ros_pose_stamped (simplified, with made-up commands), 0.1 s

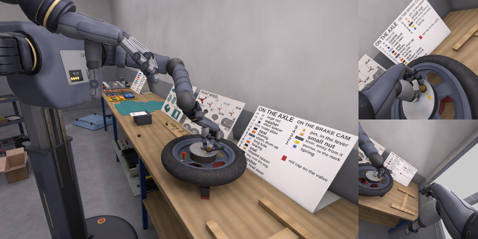R 470 -241 459, 21 15 -97, 79 55 26, 96, tips 15 -11 124, 21 103 125, 4 105 126, -13 105 122, -28 103 103. L 590 161 148, 0 0 -100, -84 -55 0, 3, tips 5 -34 125, 26 -59 126, 7 -45 70, -10 -41 62, -22 -40 56. Base. Camera 694 -568 523, -29 89 -34, 95 32 2
right_pose: {position: {x: 0.4699, y: -0.2409, z: 0.4590}, orientation: {x: 0.458, y: 0.880, z: 0.114, w: 0.061}}
right_gripper: {position: 0.0960}
right_thumb: {thumb_x: 0.0152, thumb_y: -0.0106, thumb_z: 0.1236}
right_index: {index_x: 0.0209, index_y: 0.1030, index_z: 0.1251}
right_middle: {middle_x: 0.0037, middle_y: 0.1048, middle_z: 0.1256}
right_ring: {ring_x: -0.0128, ring_y: 0.1050, ring_z: 0.1217}
right_little: {little_x: -0.0276, little_y: 0.1031, little_z: 0.1029}
left_pose: {position: {x: 0.5899, y: 0.1614, z: 0.1484}, orientation: {x: -0.880, y: 0.475, z: 0.001, w: 0.001}}
left_gripper: {position: 0.0027}
left_thumb: {thumb_x: 0.0046, thumb_y: -0.0341, thumb_z: 0.1246}
left_index: {index_x: 0.0257, index_y: -0.0589, index_z: 0.1256}
left_middle: {middle_x: 0.0066, middle_y: -0.0447, middle_z: 0.0697}
left_ring: {ring_x: -0.0098, ring_y: -0.0406, ring_z: 0.0625}
left_little: {little_x: -0.0219, little_y: -0.0399, little_z: 0.0562}
base: {forward: 0.0000, left: 0.0000, turn_left: 0.000}

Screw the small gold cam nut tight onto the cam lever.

right_pose: {position: {x: 0.4697, y: -0.2408, z: 0.4591}, orientation: {x: 0.458, y: 0.880, z: 0.115, w: 0.061}}
right_thumb: {thumb_x: 0.0152, thumb_y: -0.0109, thumb_z: 0.1232}
right_index: {index_x: 0.0209, index_y: 0.1045, index_z: 0.1250}
right_middle: {middle_x: 0.0045, middle_y: 0.1048, middle_z: 0.1256}
right_ring: {ring_x: -0.0128, ring_y: 0.1058, ring_z: 0.1217}
right_little: {little_x: -0.0274, little_y: 0.1028, little_z: 0.1031}
left_pose: {position: {x: 0.5898, y: 0.1614, z: 0.1486}, orientation: {x: -0.880, y: 0.475, z: 0.001, w: 0.001}}
left_gripper: {position: 0.0093}
left_thumb: {thumb_x: 0.0148, thumb_y: -0.0301, thumb_z: 0.1246}
left_index: {index_x: 0.0150, index_y: -0.0631, index_z: 0.1257}
left_middle: {middle_x: 0.0066, middle_y: -0.0447, middle_z: 0.0690}
left_ring: {ring_x: -0.0098, ring_y: -0.0407, ring_z: 0.0622}
left_little: {little_x: -0.0215, little_y: -0.0404, little_z: 0.0558}
